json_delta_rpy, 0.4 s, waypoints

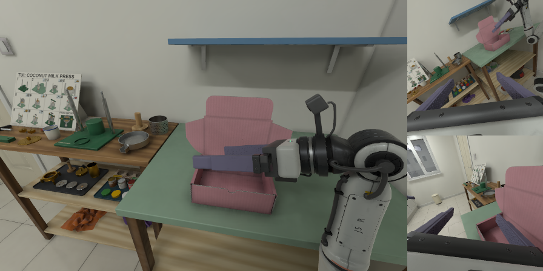R 451 -147 176, 67 67 -32, 58 -74 -33, 128. L 318 375 154, 66 -68 -33, -76 -59 -28, 128. Base. Head -17 28. Camera 157 -27 396, 84 -26 -47, -29 -96 0

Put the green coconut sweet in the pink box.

{"right": {"position": {"x": -33.1, "y": -140.7, "z": -42.1}, "rotation": {"roll": -8.1, "pitch": 5.3, "yaw": -4.6}}, "left": {"position": {"x": 0.0, "y": -0.2, "z": 0.1}}, "base": {"forward": -0.1, "left": 0.0, "turn_left": 0.0}}
